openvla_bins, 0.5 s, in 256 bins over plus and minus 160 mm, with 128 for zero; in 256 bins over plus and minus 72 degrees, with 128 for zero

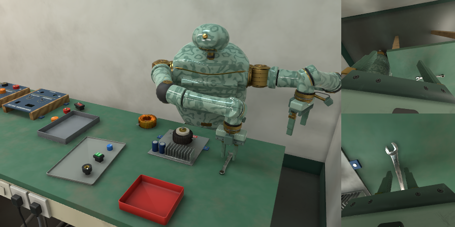R 233 169 1146, -1 89 45, 91 20 -37, 33. L 501 53 1135, -1 89 45, -72 30 -62, 110. Base. Camera 694, 0 -89 -45

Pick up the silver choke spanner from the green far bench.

128 140 133 128 128 128 77 128 128 128 128 128 128 255 128 128 128
